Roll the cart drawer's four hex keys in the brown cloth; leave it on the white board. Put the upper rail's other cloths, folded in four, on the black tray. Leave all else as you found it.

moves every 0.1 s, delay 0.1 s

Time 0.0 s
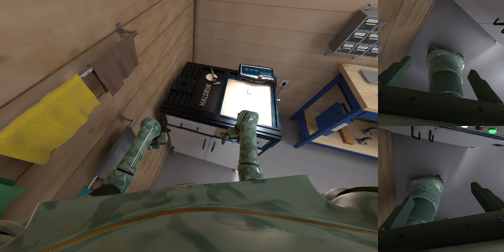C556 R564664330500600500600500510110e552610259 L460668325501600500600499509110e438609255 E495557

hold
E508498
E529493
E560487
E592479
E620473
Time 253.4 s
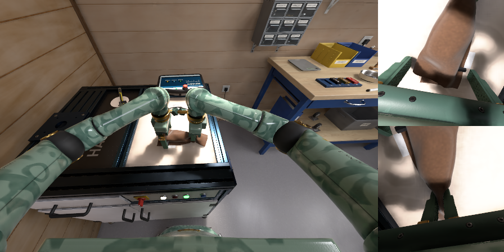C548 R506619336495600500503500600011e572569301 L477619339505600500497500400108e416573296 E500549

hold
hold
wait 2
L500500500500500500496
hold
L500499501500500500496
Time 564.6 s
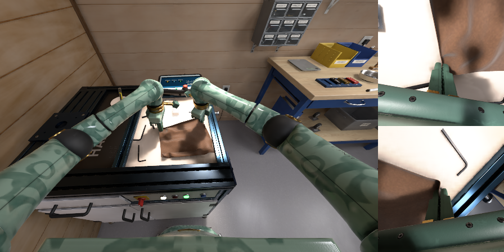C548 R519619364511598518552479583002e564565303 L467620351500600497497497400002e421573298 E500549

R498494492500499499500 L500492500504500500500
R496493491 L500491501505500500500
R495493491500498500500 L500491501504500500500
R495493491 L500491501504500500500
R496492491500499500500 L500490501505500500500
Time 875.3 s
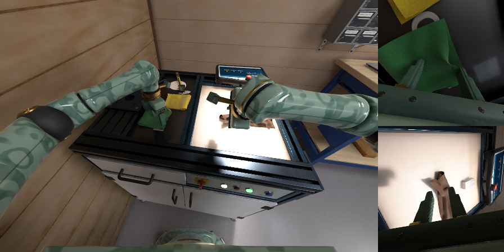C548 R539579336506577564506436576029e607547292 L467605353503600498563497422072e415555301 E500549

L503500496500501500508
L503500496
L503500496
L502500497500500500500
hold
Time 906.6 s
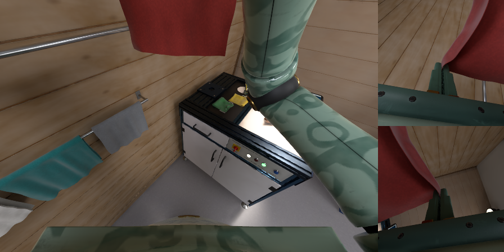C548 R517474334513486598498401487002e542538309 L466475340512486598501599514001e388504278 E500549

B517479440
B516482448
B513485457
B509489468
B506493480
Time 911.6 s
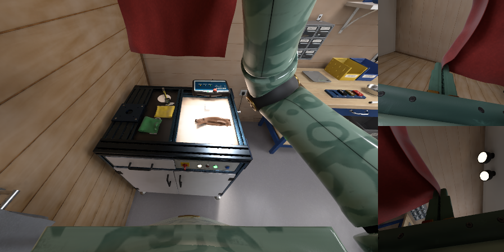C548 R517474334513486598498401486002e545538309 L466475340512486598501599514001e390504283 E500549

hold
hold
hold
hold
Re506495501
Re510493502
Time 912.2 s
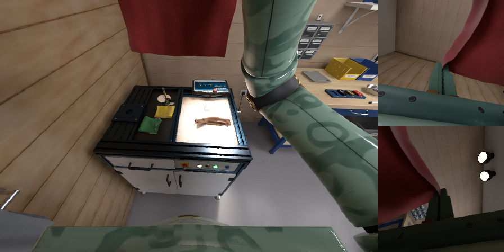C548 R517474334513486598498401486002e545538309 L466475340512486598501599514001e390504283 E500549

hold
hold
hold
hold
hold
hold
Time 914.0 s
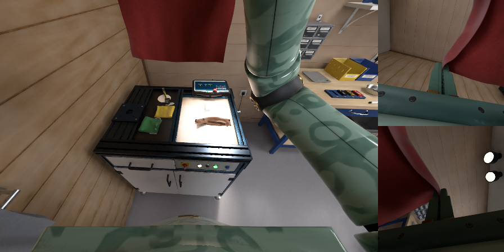C548 R517477337512491599499400491002e548539310 L466478343511491599501600509001e391505285 E500549

R501523524489497501500e509510501 L500523519489497500500
R500523523490497501500e507509500 L500523518489498501500
R500523524490497501500e508509500 L499523519489498501500
R500522523490497501500e508506500 L500522518490497501500
R501513513494498500500 L501513511494498500500
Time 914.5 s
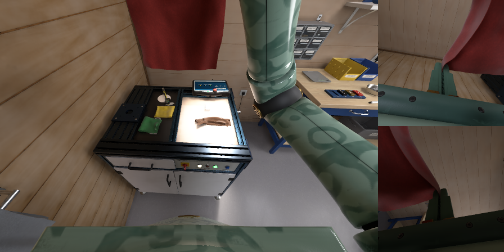C548 R518492352506513599501401513002e553545310 L466492355506514599499599486001e395506289 E500549

R501504503498499500500 L500504503
hold
hold
hold
hold
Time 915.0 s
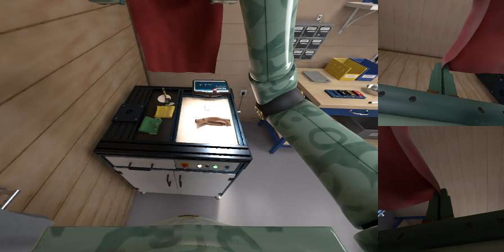C548 R518496356504519598501402519002e554546310 L466496358504519598500598481001e396507290 E500549

L501499500
hold
hold
hold
hold
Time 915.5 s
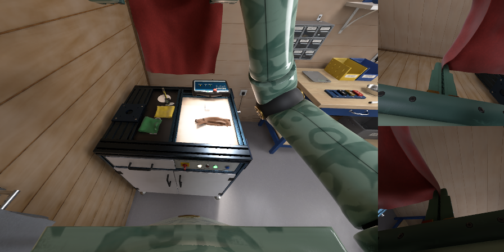C548 R518496356504519598501402519002e554546310 L466496358504519598499598481001e396507290 E500549

L501500500
hold
Re513490502
Re529477503
R500500500e538470502
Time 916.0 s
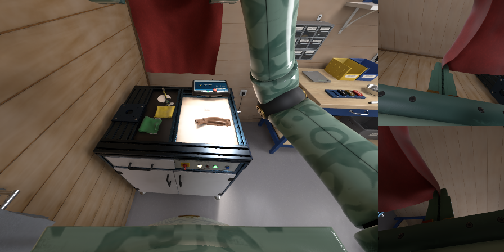C548 R518496356504519598501402519002e556544310 L466496358504519598500598481001e396507290 E500549

Re538465499
R500500499499499500500e536461495
R500500499e532457490
Re529457487
Re525458484
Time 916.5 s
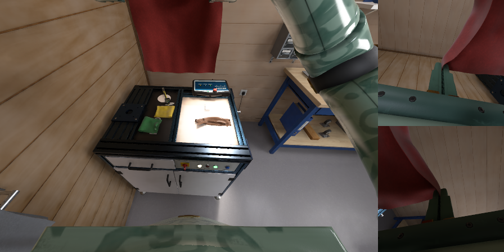C548 R517495356504518598501402518002e576524308 L466495358504519598500598481001e396507290 E500549

Re516469487
hold
R500500500
R500500500499500500500
hold
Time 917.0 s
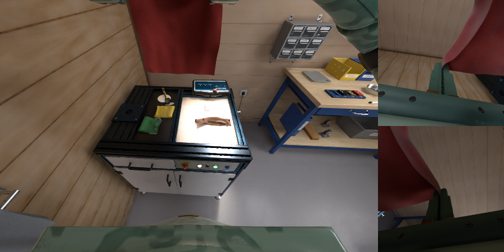C548 R518496356504518598501402518002e583513304 L466496358504519598499598481001e396507290 E500549

L500499499
hold
hold
hold
hold
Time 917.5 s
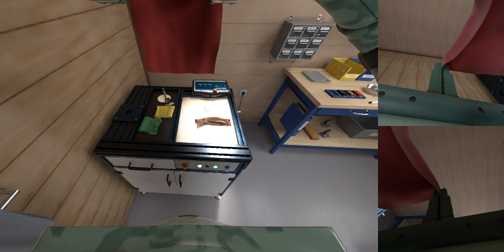C548 R518496356504519598501402519002e583512304 L466496358504519598499598481001e396507290 E500549

hold
hold
hold
hold
hold
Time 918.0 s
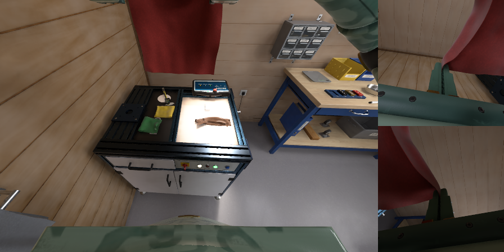C548 R518496356504519598501402519002e583512304 L466496358504519598499598481001e396507290 E500549

hold
hold
hold
R500501499 L500501500
R500506500e501505500 L500506500e501509503
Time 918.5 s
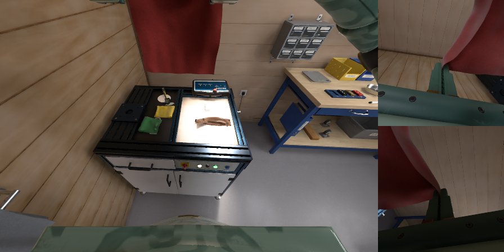C548 R518496356504519598501402519002e583512304 L466496358504519598499598481001e396507290 E500549

R500512500e501511500 L500512500e501517505
R500516501e501516501 L500517500e501522506
R500520501e502517502 L500521500e501524506
R500522500e502518502 L500522500499500500500e500524505
R501523499e502519502 L500522500e500524505
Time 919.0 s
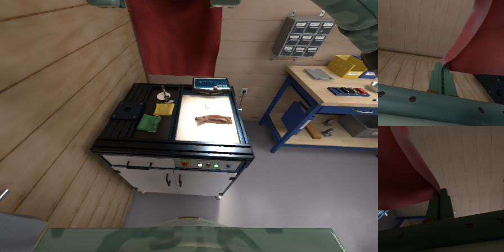C548 R517497355504519598501402519002e583511303 L466497357504519598499598481001e396509291 E500549

R500522499e501519502 L501521500e501523505
R500520500e500518502 L501520500e501522505
R500519500e500518503 L500520500e500522504
R500520500499500500500e501518503 L500520500e500522504
R500521500e501518503 L500521500e500523505
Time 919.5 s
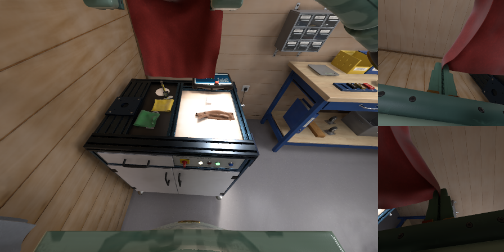C548 R518498353504519598501402519002e584510302 L466498355504520598500598480001e396510291 E500549

R500521500e501518503 L500521500e500523505
R500521500e501517503 L500521500e500522505
R500519499e501516503 L500519499e500520505
R500515499e501513502 L500516499e500517504
R500517499e501514502 L500517499e500518504
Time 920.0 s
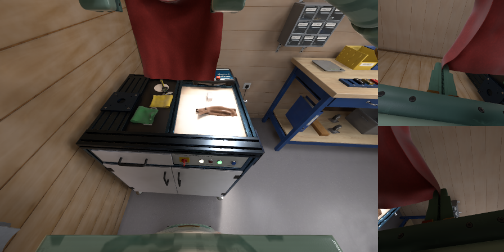C548 R517498350504520598501402520002e584509300 L466498352504520598499598480001e396511291 E500549

R500521500e502516502 L500520500e500521505
R500521500e502516502 L500521500e500522506
R500521499e502515502 L500521500e500522506
R501521499e502514502 L500520499e500521506
R501519499e503511501 L500519498e500519505
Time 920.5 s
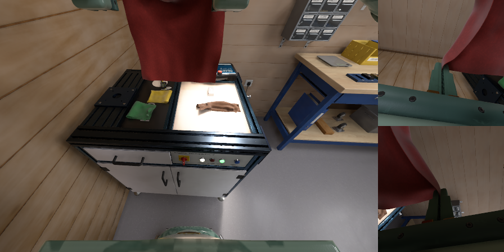C548 R517497345504520598501402519002e585505297 L466497348504520598499598480001e396510289 E500549

R500516498e502508499 L500517498e500517505
R500513498e501507499 L500513498e501516505
R500508498e502503497 L500507498e501510503
Re502497496
R500499498
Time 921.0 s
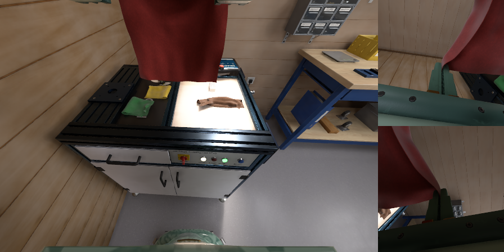C548 R518494341504519598501402519002e586499293 L466494343504520598499598480001e396509287 E500549

R500499498
hold
L500501500500500500500
hold
R500500499501500500500
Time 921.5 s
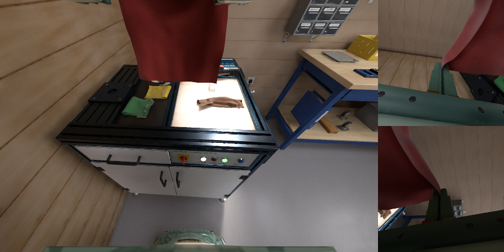C548 R518495341504520598501402520002e586499292 L466495343504519598499598481001e396510288 E500549

hold
R494511500495500500500 L494511501495500500500
R485525501488500500500 L485525503489501501500
R478532502485501501500 L478533503485501501500
R477534502484501501500 L477535502484501501500
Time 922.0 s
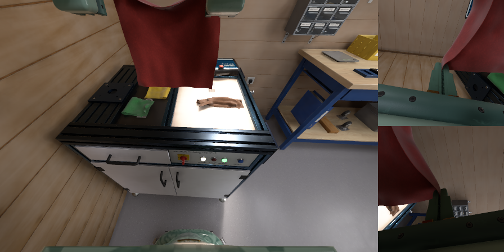C548 R513502342504530595501405530002e583499294 L462502344505530595498596471001e393512287 E500549

R479534501484501501500 L479535502484501501500
R481535501484501501500 L480534502483500501500
R484531500487500501500 L483531502486500501500
R488527500490499500500 L489527501490500500500
R492524500491500500500 L492524500491500500500
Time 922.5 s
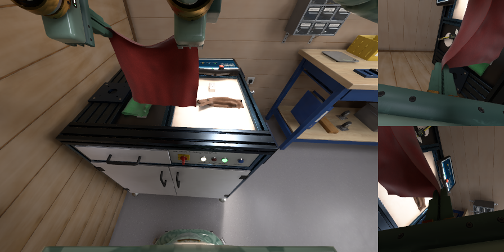C548 R503519342505553585504415553002e572500297 L452519345505553585496585447001e385519282 E500549

R494523500492500501500e492512507 L493523500492500501500
R493523500492500501500e494513507 L493523500492500501500
R492524500492499501500e494512506 L493524500492500500500
R492524500492499501500e494513506 L492524500492500500500
R493522500493500500500e494514506 L492523499492500501500
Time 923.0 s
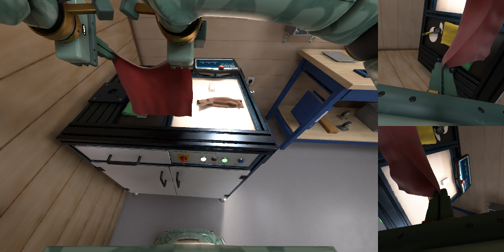C548 R498534343504567574504426567002e568506301 L447534346505567574496574433001e382524280 E500549

R495519500494500500500 L494519500493500501500
R497515500495500500500 L497515501495500500500
R498512501496500501500 L499512501496500500500
R499511501497500501500 L499511500497500500500
R499508501498500500500 L499508500498500500500
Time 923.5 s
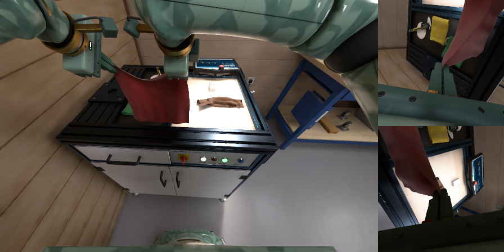C548 R496543343504574567505433574002e566512303 L445543346504574567495567426001e381527280 E500549

R500503500 L500503500
hold
hold
hold
hold
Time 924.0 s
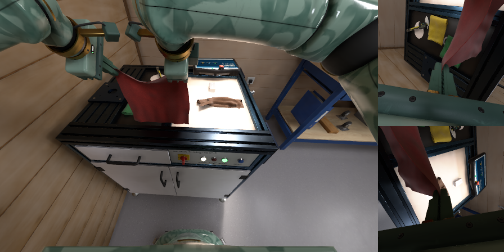C548 R496545344504575566504434575002e566513304 L445544347504575566495566425001e381528280 E500549

hold
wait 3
R499502500500499500500 L499502499499499500500
R498504501 L498504499
R498505502500499500500 L498505499500498500500
R498505502500498500500 L497505499
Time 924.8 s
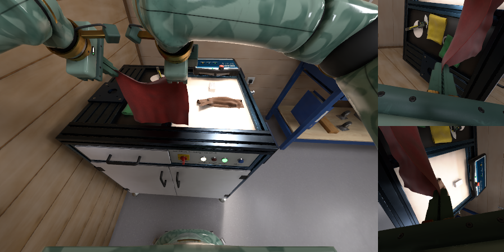C548 R496546344503575566504434575002e566514304 L444546346503575566496566425001e381528280 E500549

R498505502 L497505499500499500500
R498505502500499500500 L498505499500499500500
R499506504500499500500 L499506503
R500508506 L500508506499499500500
R501508508499500500500 L501509508
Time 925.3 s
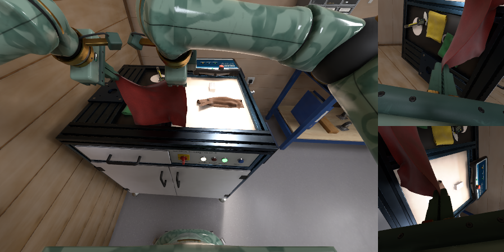C548 R495549346502575566502434575002e565518305 L443549347502575566498566425001e381530279 E500549

R501508508 L501509508
R500508507 L501508507
R501508508 L501508507499500500500
R501511510499500500500 L500510510
R501513512 L501513513
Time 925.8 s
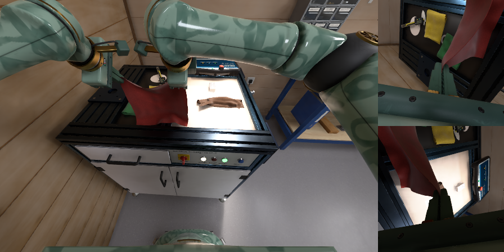C548 R495554351502576565502435576002e565522306 L444554352501576564498564424001e382532282 E500549

R501513513 L501514514500501500500
R501513513 L501513513
R501513513 L501513513
R500513513 L501513513
R500513513501501501500 L501513513
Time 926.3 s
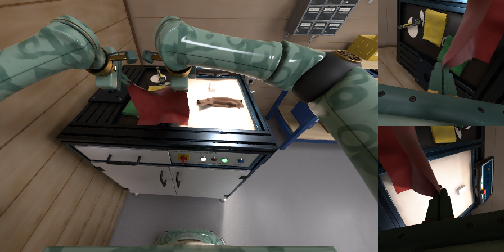C548 R496562359502577564502436577002e565529307 L444562360502577564498564423001e385537284 E500549

R501513512 L500513513
R501513512 L500514513500501500500
R501513513 L501513513
R501513513500500500500 L501513513
R501512512 L501512512
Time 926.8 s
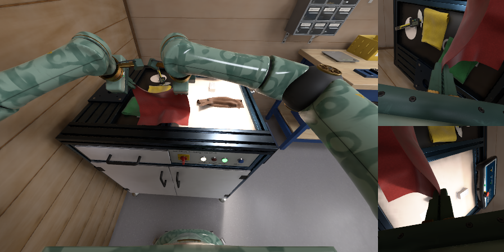C548 R496570366502576565503435576002e563535307 L444570368503577564497564423001e388541287 E500549

R501507507 L501507507
L500501502
hold
hold
L500500499
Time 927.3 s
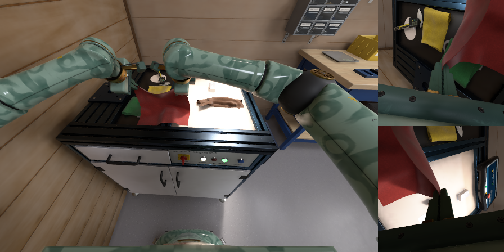C548 R496573369502576565503435576002e562538307 L445573371503577564497564423001e389543288 E500549

hold
hold
L500500498
hold
hold
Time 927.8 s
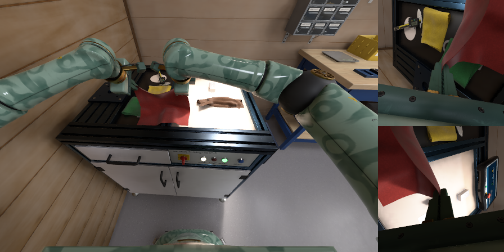C548 R496573369502576565503435576002e562538307 L445573370503577564497564423001e389544288 E500549

hold
R500504498 L500504497
R500509496 L500508495
R500511496500499500500 L500511494500499500500
R500511496 L501511494
R501511496 L501510494
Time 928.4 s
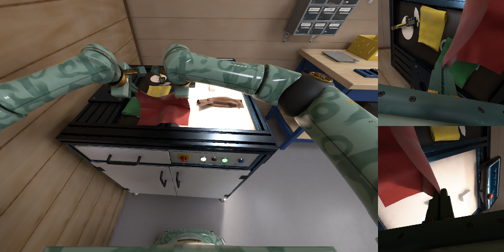C548 R496575368502576565503435576002e563540307 L444575369502577564497564423001e388545287 E500549

R501511496500499500500 L501510493
R500510493 L500509491500499500500
R500508490499499500500 L500508490
R500506489 L500507489499499500500
R500507489 L500507489
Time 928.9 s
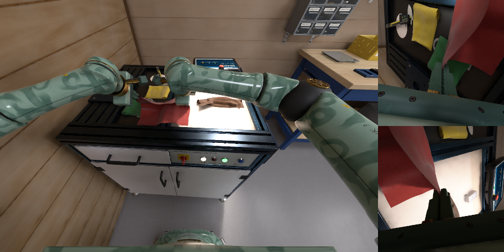C548 R496582365501576564502436576002e565543307 L445582365501576565498565424001e387547285 E500549

R500507489499499500500 L501507489499499500500
R500507489 L501507489499499500500
R500509490499500500500 L500508490
R500510490499500499500 L500510491499500500500
R500510491499500499500 L500511491498500500500
